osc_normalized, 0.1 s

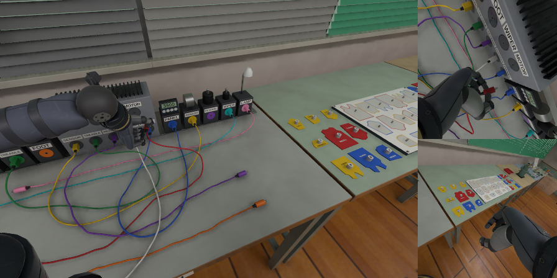R 430 -381 1090, 8 24 -97, 94 -34 -1, 13, tips 15 27 125, 15 67 126, 7 43 74, -10 40 66, -22 39 60. L 496 360 918, 80 -33 -51, 25 -59 77, 2, tips 18 -34 106, 18 -58 108, 6 -45 62, -10 -43 56, -22 -42 51. Base. Head 20 43. Camera 128 29 1296, 69 25 -68, 34 -94 0

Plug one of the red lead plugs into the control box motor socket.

[0.000, 0.000, 0.000, 0.000, 0.000, 0.000, 0.73, 0.000, 0.000, 0.000, 0.000, 0.000, 0.000, 0.000, 0.000, 0.000, 0.000, 0.000, 0.000, 0.000, 0.000, 0.000, 0.012, 0.079, 0.009, -0.064, 0.011, 0.084, 1.00, 0.000, 0.000, 0.000, 0.000, 0.000, 0.000, 0.000, 0.000, 0.000, 0.000, 0.000, 0.000, 0.000, 0.000, 0.000, 0.000, 0.000, 0.000, 0.000, 0.000]
